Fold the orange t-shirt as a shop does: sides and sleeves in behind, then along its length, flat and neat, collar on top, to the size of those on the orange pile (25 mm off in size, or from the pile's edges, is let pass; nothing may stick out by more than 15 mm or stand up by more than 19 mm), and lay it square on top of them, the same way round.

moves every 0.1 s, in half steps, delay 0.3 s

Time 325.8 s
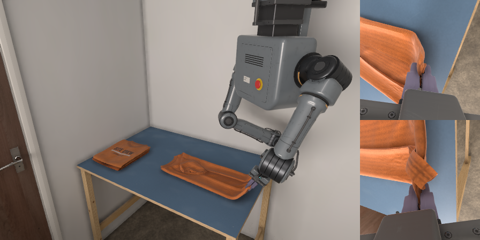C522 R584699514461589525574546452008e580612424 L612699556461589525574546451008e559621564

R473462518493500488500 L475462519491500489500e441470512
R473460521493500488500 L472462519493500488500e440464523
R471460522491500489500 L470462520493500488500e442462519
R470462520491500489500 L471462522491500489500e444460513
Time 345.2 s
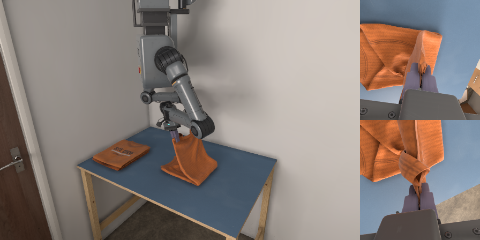C522 R494666580526595480576467443007e525612511 L525666618526595480575467443008e441623673

R527502480507498512500 L524500485509498511500
R530502480509498511500 L524500485509498511500e535502432
R529502481508498509500 L521500485509498511500e536500446
R524502485506498508500 L519500489506498508500
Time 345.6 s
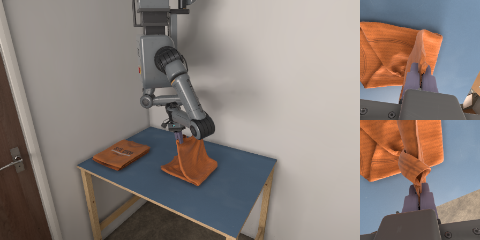C522 R500667575519597486579476443007e520607498 L530667615519597486578476443008e445625655

R517502489504498505500 L514502491505498506500
R510500494 L506502495
hold
R501500502502500499500
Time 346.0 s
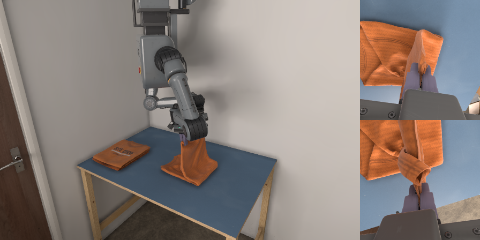C522 R506667571512599491581485443007e511605489 L534667612512599491581485443008e452625647

hold
hold
R500500500
B501499500
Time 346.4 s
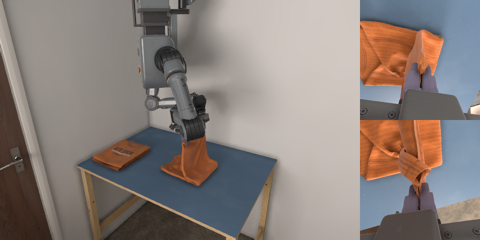C522 R507667571512599492581485443007e511604488 L535667612511599492581486443008e452625647

B505495500
B512486500
B520477500
B527468500
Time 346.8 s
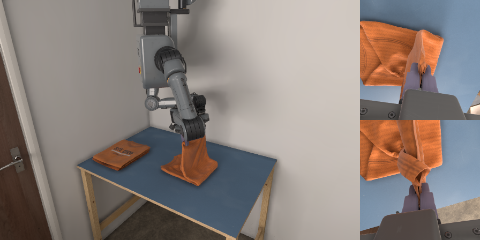C522 R507667571512599492581485443007e513604488 L535667611511599492581486443008e453625646

R502500499501500502500 B533462500
B538457500
B541454500
B541452500
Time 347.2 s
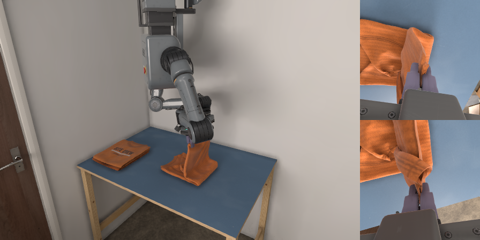C522 R519667562512599492581485443007e526604477 L547667603512599492581486443008e467625636

B540453501
B538456501
B534461500
B529467500
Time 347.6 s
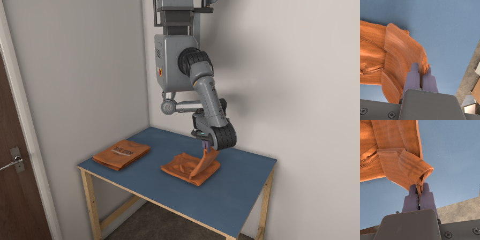C522 R541667546512599492581486443007e548604461 L570667586512599492581486443008e489625619

B523474500
B515483500
B507492500
B498502500
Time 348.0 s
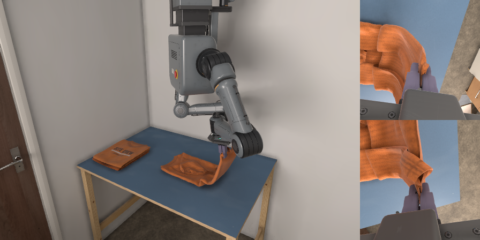C522 R559667533512599492581486443007e565604449 L587667573512599492581486443008e506625607

B490511500
R497500503 B482520500
B475528500
B469535500
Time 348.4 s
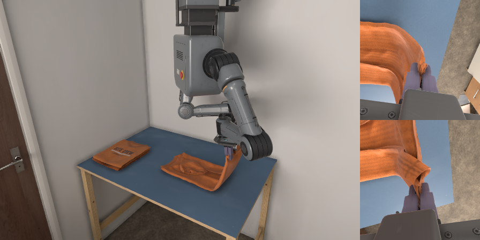C522 R562667531512599492581486443007e564604449 L590667571512599492581486443008e506625607

B465541500
B461545500
B459547499
B459547499
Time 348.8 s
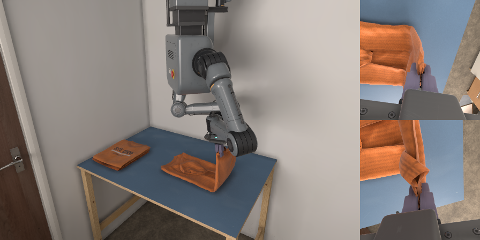C522 R547667541512599492581486443007e548604460 L575667582511599492581486443008e490625619

B461545500
B464541500
B468535500
B475528500
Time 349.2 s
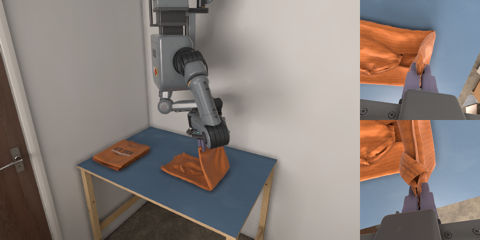C522 R524667558511599492581486443007e526604477 L552667598511599492581486443008e467625635

B482521500
B490512500
hold
hold
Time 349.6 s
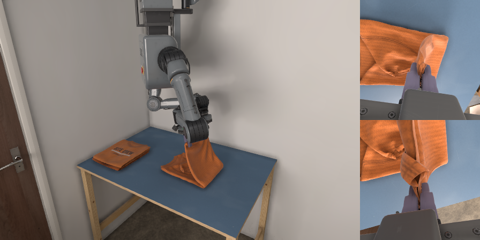C522 R508667569511599492581486443007e512604487 L536667610511599492581486443008e453625646

hold
hold
hold
hold
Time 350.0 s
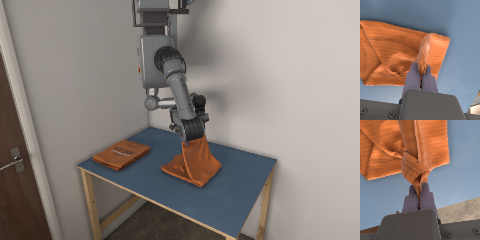C522 R507667570512599492581486443007e511604487 L535667611512599492581486443008e452625646

hold
hold
hold
hold
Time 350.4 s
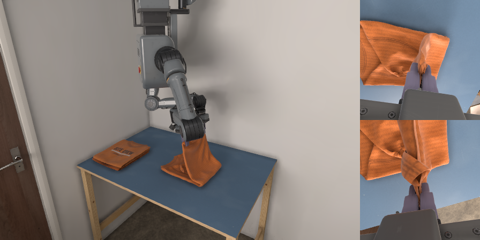C522 R507667570512599492581486443007e511604487 L535667611512599492581486443008e452625646

hold
hold
hold
hold
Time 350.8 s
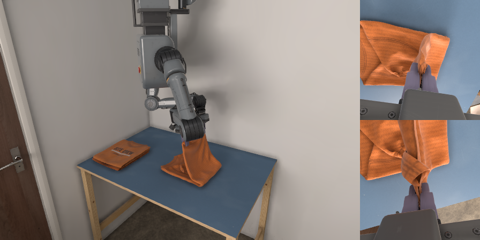C522 R507667570512599492581486443007e511604488 L535667611511599492581486443008e452625646

hold
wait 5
R497500503499500498500 L497500503499500498500
R492500506497500497500 L495500504497500497500
R489500509496502495500 L492500506496502495500
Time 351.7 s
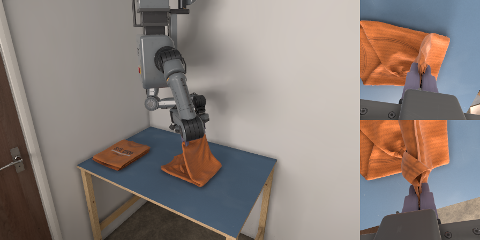C522 R507667570512599492581486443007e511604488 L535667611511599492581486443008e452625646

R486500509495502494500 L491500508495502494500
R486500509495502494500 L489500509495502494500
R486498512495502494500 L488500507494502492500
R485498510495502494500 L490500506494502492500
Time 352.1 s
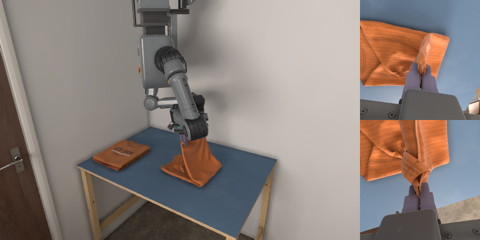C522 R504667572515598489580481443007e517605492 L533667612515598489580482443008e449625650

R488500510495502494500 L489500509495502494500
R491500508495502494500 L491500505495500494500
R492500506496500495500 L493500504496500495500
hold
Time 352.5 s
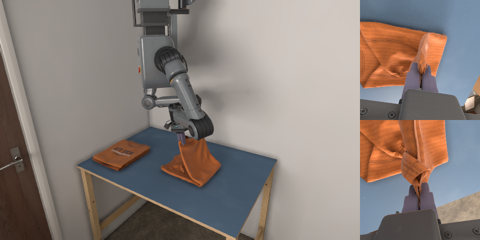C522 R501667574520597485578475442007e522607499 L531667614520597485578475442008e445625657

hold
hold
hold
hold
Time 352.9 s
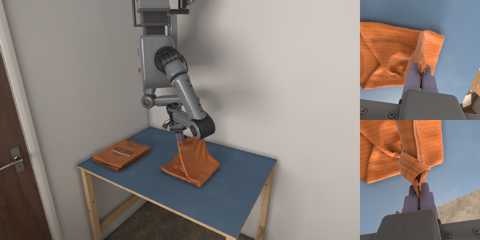C522 R500667575522596484577473443007e523608501 L530667614522596483577472443008e444625661

hold
L502500499
hold
L502500499
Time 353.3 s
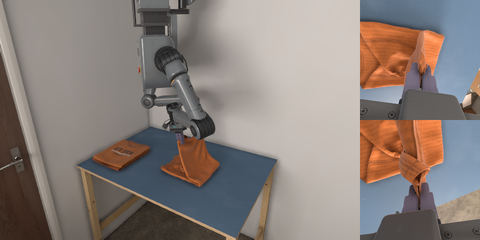C522 R500667575522596484577473443007e523608501 L530667615522596483577473443008e444625661

hold
hold
hold
hold
hold
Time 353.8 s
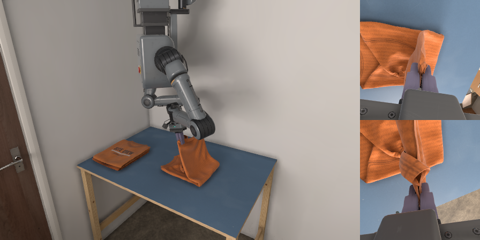C522 R500667575522596484577473443007e523608501 L530667614522596483577473443008e445625661

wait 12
R494506502499502498500 L498504501500500497500
R491512505496502495500 L495512504499500496500
R488518510495500494500 L491520510495500494500
R485526513495500494500 L485526510494500492500
R480534514495500491500 L479532512494502492500
R477538516494500490500 L477538516492502491500
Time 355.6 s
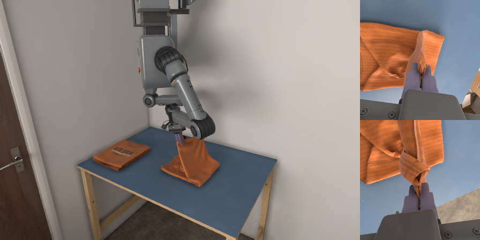C522 R499670576525595481576469443007e524610505 L529670615525595482576469443008e448624675

R477538516492500491500 L477542516489500491500
R476540518492500491500 L476542518491500489500e514456579
R474540516491500489500 L476540515490500488500e503464557
R474540516491500489500 L478540518490500488500e490474537
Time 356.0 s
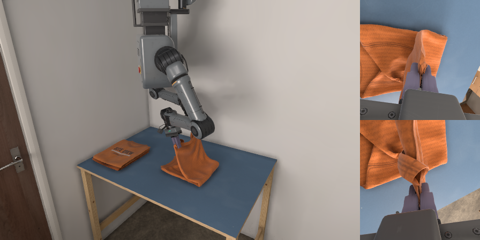C522 R494678580531592477574461445007e523615516 L524678618530592477574462444008e455615702

R474540516492500491500 L478540518491500489500e482482523
R476540515492500491500 L479540515493500488500e480488514
R477540516492500491500 L480542514493500488500e481492508
R477540516492500491500 L477542516491500489500
